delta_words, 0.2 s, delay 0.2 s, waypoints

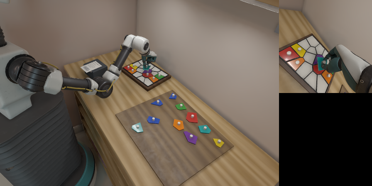R 73 676 997, 0 100 0, 55 1 83, 1, tips 15 36 125, 15 60 126, 7 43 69, -10 42 61, -21 40 55. Base. Camera 772, 3 68 73, 100 -4 0

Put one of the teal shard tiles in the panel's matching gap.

R left 35 down 1 away 67 ccw 30 close 1t500505498i501495498m500500500r500499501l500500500 B500500500
